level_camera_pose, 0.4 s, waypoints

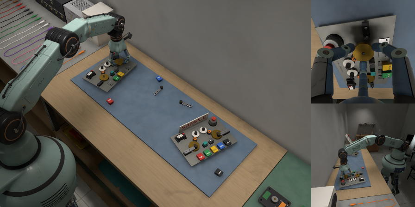R -174 1181 1268, 1 100 0, 29 0 -96, 42, tips 0 -28 146, 25 15 147, -25 15 146. Base. Camera 2085, 1 77 64, 100 -2 0
R456795567501600500529500404042t500500500i500500500m500500500 B500500500

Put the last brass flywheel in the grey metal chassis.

R456798567501600500529500404028t500512495i483491493m517490492
